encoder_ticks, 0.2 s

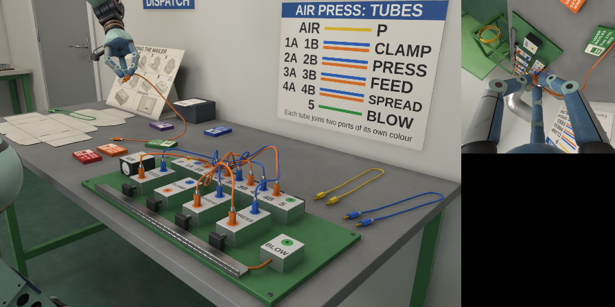R joints -3 24 104 -38 76 35, 389 -132 230, -35 -61 -71, 94 -29 -21, 11, tips 0 -19 147, 10 3 145, -10 4 145. Torso joints 292. Base. Camera -435 -1025 406, 79 51 -34, 54 -84 0
2018,2327,3233,1613,2912,2449,11,0,-19,147,10,3,145,-10,4,145,292,0,0,2048

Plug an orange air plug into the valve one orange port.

2046,2284,3282,1593,2885,2539,0,0,-19,147,-1,1,141,1,2,140,292,0,0,2048
